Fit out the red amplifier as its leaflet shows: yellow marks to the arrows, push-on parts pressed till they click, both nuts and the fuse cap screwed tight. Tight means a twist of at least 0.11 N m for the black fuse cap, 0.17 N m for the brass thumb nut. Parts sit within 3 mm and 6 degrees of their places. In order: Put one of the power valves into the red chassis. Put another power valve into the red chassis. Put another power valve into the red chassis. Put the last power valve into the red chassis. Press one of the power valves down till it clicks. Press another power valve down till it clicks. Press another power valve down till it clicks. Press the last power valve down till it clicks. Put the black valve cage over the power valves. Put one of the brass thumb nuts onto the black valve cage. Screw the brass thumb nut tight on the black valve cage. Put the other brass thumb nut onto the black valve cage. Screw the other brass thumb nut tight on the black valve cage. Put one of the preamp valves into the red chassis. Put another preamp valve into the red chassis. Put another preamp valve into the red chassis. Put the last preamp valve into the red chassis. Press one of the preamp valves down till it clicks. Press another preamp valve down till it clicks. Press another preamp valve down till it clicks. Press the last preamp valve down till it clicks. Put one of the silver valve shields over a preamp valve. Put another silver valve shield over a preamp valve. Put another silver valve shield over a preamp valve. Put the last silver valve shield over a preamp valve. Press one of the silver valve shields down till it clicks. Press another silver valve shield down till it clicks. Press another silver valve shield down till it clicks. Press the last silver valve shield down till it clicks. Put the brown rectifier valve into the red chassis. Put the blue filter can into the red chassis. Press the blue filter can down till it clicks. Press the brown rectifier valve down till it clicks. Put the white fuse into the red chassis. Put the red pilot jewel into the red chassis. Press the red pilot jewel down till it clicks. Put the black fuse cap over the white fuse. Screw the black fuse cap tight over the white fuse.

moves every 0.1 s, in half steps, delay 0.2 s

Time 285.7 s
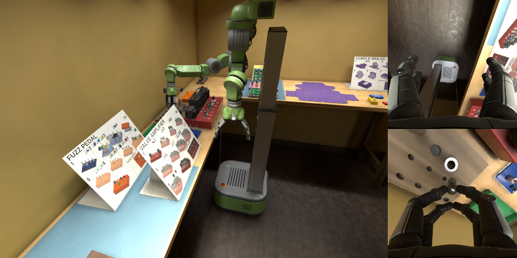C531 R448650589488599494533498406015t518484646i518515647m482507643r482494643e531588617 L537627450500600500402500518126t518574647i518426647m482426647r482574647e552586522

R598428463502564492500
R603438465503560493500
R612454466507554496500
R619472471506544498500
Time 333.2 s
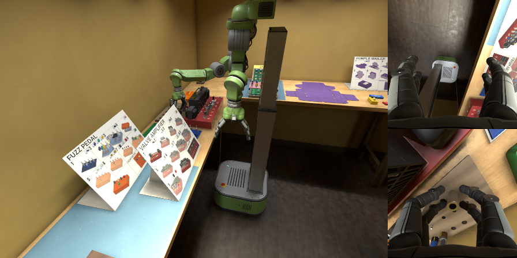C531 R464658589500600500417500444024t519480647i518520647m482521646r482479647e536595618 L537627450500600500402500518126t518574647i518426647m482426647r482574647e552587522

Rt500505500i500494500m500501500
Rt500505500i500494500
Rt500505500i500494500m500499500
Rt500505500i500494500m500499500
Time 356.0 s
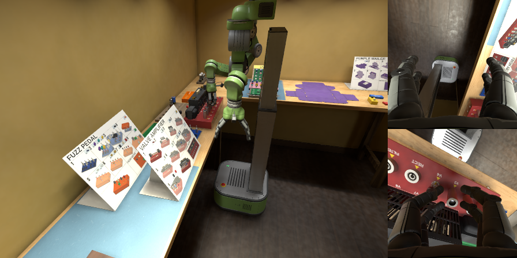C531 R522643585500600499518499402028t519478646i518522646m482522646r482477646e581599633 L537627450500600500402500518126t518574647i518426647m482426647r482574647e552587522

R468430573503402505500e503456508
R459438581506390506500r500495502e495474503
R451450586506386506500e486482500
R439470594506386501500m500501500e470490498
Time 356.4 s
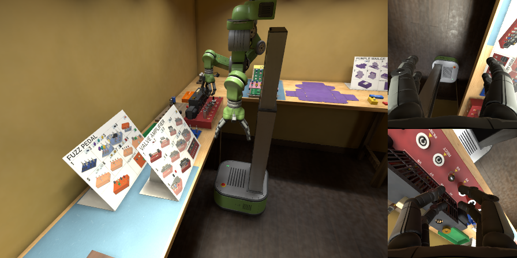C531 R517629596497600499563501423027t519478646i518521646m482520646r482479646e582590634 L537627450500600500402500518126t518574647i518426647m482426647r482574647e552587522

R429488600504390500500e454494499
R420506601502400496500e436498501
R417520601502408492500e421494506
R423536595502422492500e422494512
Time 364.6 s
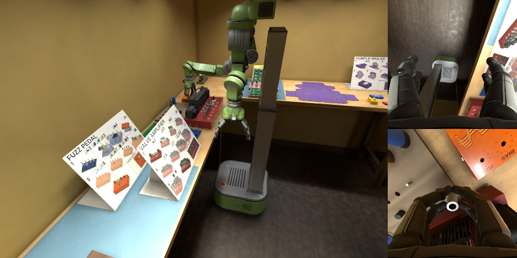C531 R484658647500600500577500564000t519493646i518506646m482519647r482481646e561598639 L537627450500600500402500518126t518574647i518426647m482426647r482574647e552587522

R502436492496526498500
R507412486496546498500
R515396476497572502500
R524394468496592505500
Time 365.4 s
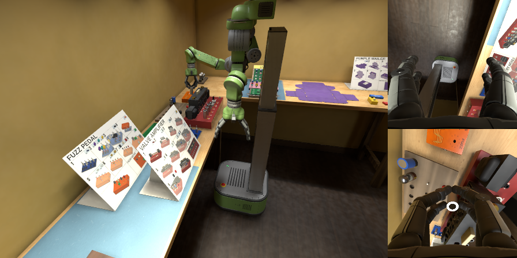C531 R488630639495600497600505500000t519493646i518506646m482519647r482481646e564591638 L537627450500600500402500518126t518574647i518426647m482426647r482574647e552587522

R585442440485576507500
R591460434487560501500
R583486430490548495500
R571512426494540487500
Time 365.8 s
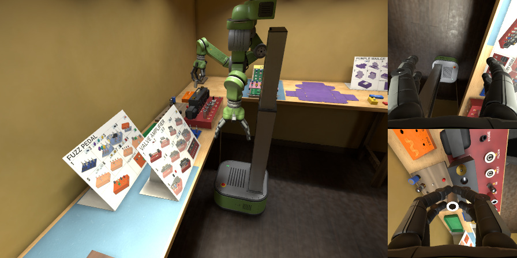C531 R502614628482598496578511439000t519493646i518506646m482519647r482481646e579592636 L537627450500600500402500518126t518574647i518426647m482426647r482574647e552587522

R560540419497538481500
R555560415499538477500
R545568426502534477500
R534564442503528482500
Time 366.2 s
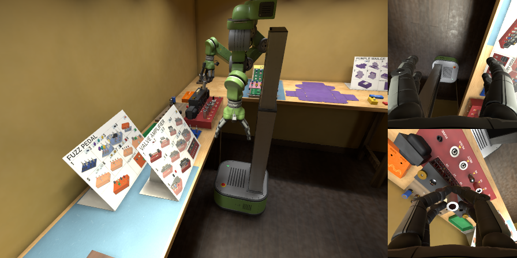C531 R518616612487599497556504417000t519493646i518506646m482519647r482481646e589591638 L537627450500600500402500518126t518574647i518426647m482426647r482574647e552587522

R521550463501518490500
R514536481500508496500e497514499
R507522493e504504502
R504512500499502498500e503500501
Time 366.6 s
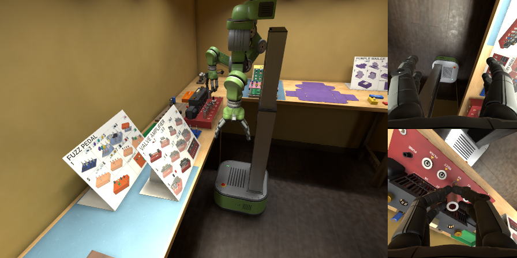C531 R525628600499600500538501407000t519493646i518506646m482519647r482481646e587594637 L537627450500600500402500518126t518574647i518426647m482426647r482574647e552587522

Re500500500
hold
hold
hold
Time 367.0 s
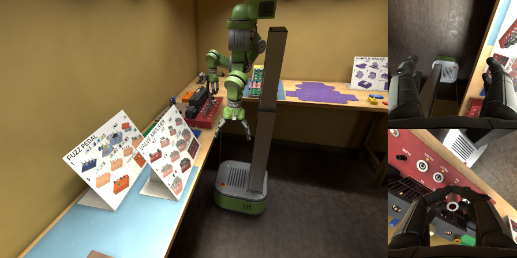C531 R526631599500600500536500407000t519493646i518506646m482519647r482481646e587595638 L537627450500600500402500519126t518574647i518426647m482426647r482574647e552587522

R502502503497498499500
R502506503
R502510503e505502504
R501512502e505502504
R501520502e505508504
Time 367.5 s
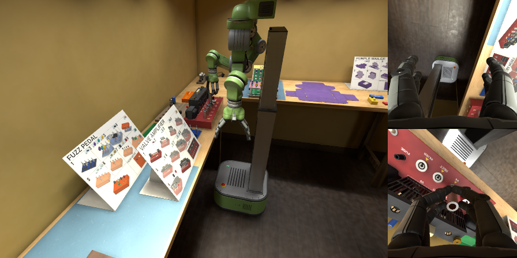C531 R526632599501600499537499407000t519493646i518506646m482519647r482481646e587595638 L537627450500600500402500518126t518574647i518426647m482426647r482574647e552587522

R501530502
R501536502
R501536502
R501534502
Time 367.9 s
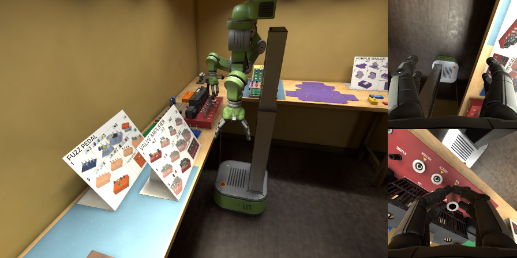C531 R526637599501600499537499407000t519493646i518506646m482519647r482481646e588597638 L537627450500600500402500518126t518574647i518426647m482426647r482574647e552587522

R501526502498504501500
R502518499498524501500
R503512498500546500500
R503508493500556500500
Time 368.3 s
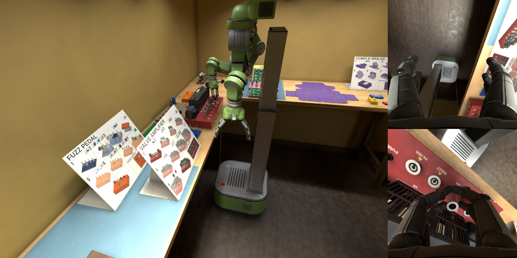C531 R526644599501600499534499406000t519493646i518506646m482519647r482481646e589601639 L537627450500600500402500518126t518574647i518426647m482426647r482574647e552587522

R503508493500548500500
R502506499500510500500
R502506506500468500500
R499504510498446501500
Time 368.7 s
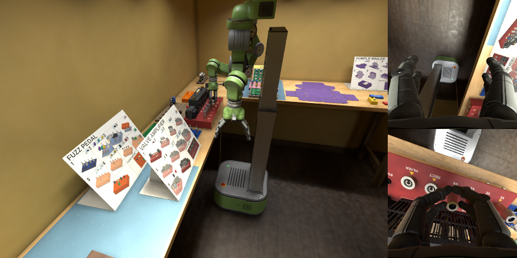C531 R526646597500600499501499400000t519493646i518506646m482519647r482481646e588605638 L537627450500600500402500518126t518574647i518426647m482426647r482574647e552587522

R500504512500446500500
R501502509500466500500
hold
hold
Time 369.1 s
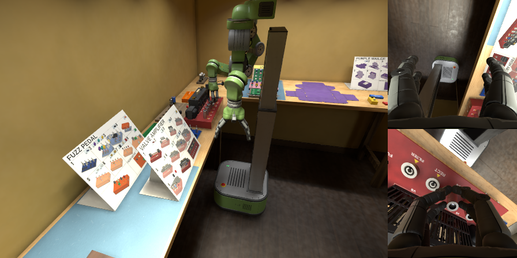C531 R526647599501600499535499406000t519493646i518506646m482519647r482481646e589604639 L537627450500600500402500518126t518574647i518426647m482426647r482574647e552587522

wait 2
Ri500498499
Rt500496500i500504500m500498499r500502499
Rt500488501i500513501m500503500r500497500
Rt500483501i500518501m500506500r500495500
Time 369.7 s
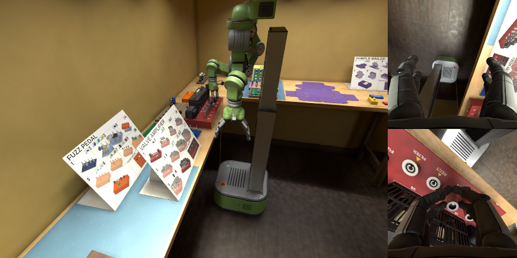C531 R526647599500600499537499407000t519493646i518506646m482519647r482481646e589604639 L537627450500600500402500518126t518574647i518426647m482426647r482574647e552587522

Rm500506500r500495500
Rm500504500
Ri500504500
hold
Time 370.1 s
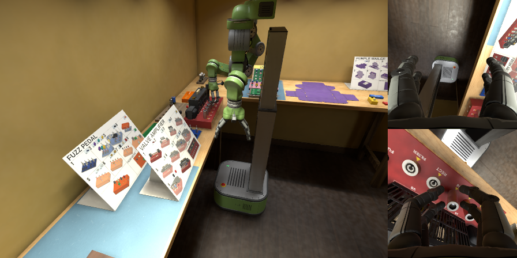C531 R526647599500600499537499407030t519476647i518522647m482524647r482476646e589604639 L537627450500600500402500518126t518574647i518426647m482426647r482574647e552587522

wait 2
R501480502
R501464502
R501470502
hold
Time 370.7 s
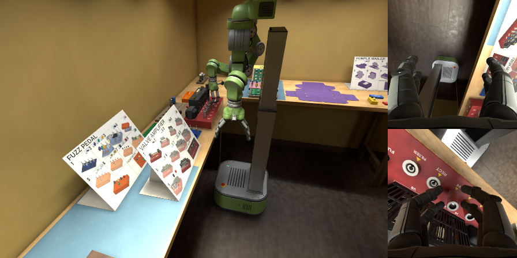C531 R526647599501600499537499407034t519475647i518525647m482525647r482475646e589603639 L537627450500600500402500518126t518574647i518426647m482426647r482574647e552587522

R501498502
hold
Rt500503500i500497500m500497500r500502500
Rt500505500i500495500m500495500r500505500
Rm500495500
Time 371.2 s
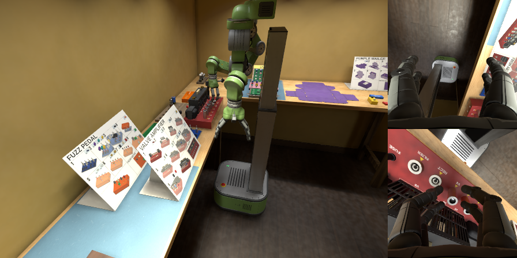C531 R526642599500600499537499407034t519475647i518525647m482525647r482475646e589601639 L537627450500600500402500518126t518574647i518426647m482426647r482574647e552587522

Rt500505500i500495500m500495500r500505500
Rt500505500i500495500m500495500r500505500
Rt500505500i500495500m500495500r500505500
Rt500505500i500495500m500495500r500505500
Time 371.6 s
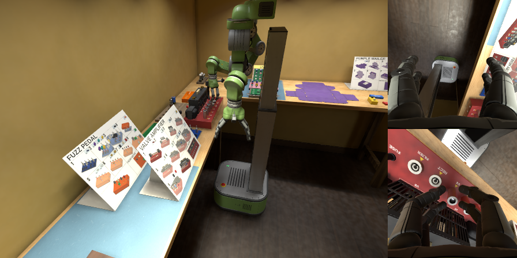C531 R526642599500600499537499407024t519480647i518520647m482520647r482480646e589601639 L537627450500600500402500518126t518574647i518426647m482426647r482574647e552587522

Rt500505500i500495500m500495500r500505500
Rt500505500i500495500m500495500r500505500
Rt500505500i500495500m500495500r500505500
Rt500505500i500495500m500495500r500505500
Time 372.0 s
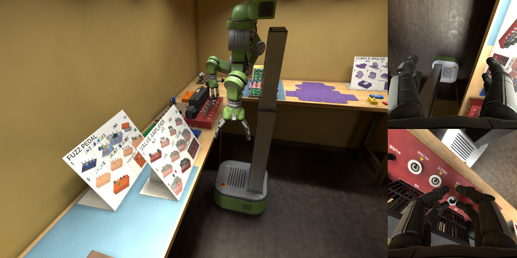C531 R526642599500600499537499407012t519487647i518514647m482515647r482485647e589601639 L537627450500600500402500518126t518574647i518426647m482426647r482574647e552587522

Rt500505500i500495500m500495500r500505500
Rt500505500i500495500m500495500r500505500
Rt500503500i500495500m500495500r500505500
R501498502500502500500t500503499i500495498m500495498r500504498
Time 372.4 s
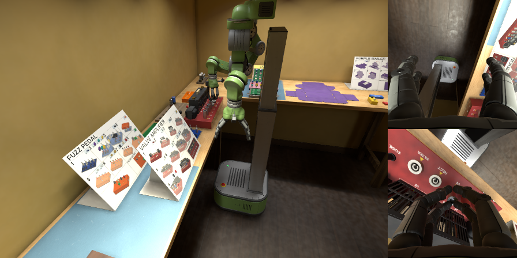C531 R526642599500600499537499407000t519494647i518508647m482508647r482491647e589601639 L537627450500600500402500518126t518574647i518426647m482426647r482574647e552587522

R502494499500516500500t500505498i500493497m500494497r500506497
R502492496503530501500i500493497m500494497
R502504496503524501500r500506498
R502520499
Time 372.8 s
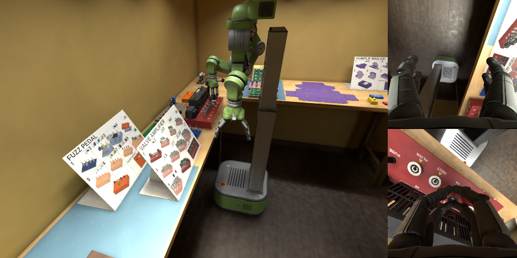C531 R526641598500600499529499404000t519495647i518507647m482506646r482493646e588601638 L537627450500600500402500518126t518574647i518426647m482426647r482574647e552587522

R501528502
R501528502t500504498
R504532502i500494497r500505498
R505538504m500496499r500504499
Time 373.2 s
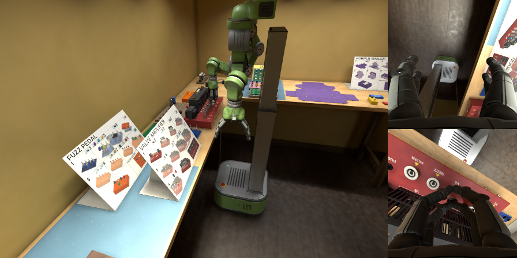C531 R526644598500600500522500402000t519495647i518507647m482505646r482494646e588603638 L537627450500600500402500518126t518574647i518426647m482426647r482574647e552587522

R502538506t500503498m500498500r500504499
Rr500504500
R502536506502500492500i500495498m500499501r500503500
hold
